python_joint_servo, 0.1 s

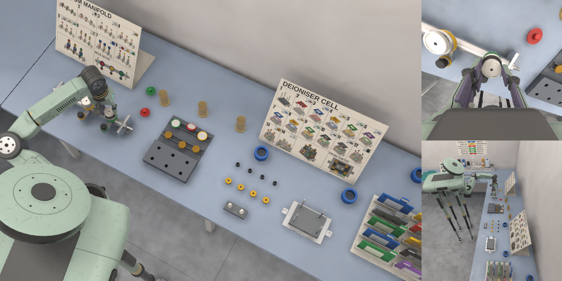R joints -74 104 77 112 72 96 131, 649 124 120, 0 0 -100, 17 -99 0, 38. Torso joints 602. Base. Camera -63 -516 1771, 38 12 -92, 25 -97 -2
arm.servo_j([-1.300, 1.817, 1.349, 1.948, 1.262, 1.680, 2.282])
arm.gripper.move(0.038)
torso.move(0.602)
base.move(0.000, 0.000, 0.000)

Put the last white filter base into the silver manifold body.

arm.servo_j([-1.301, 1.810, 1.357, 1.955, 1.271, 1.673, 2.280])
arm.gripper.move(0.033)
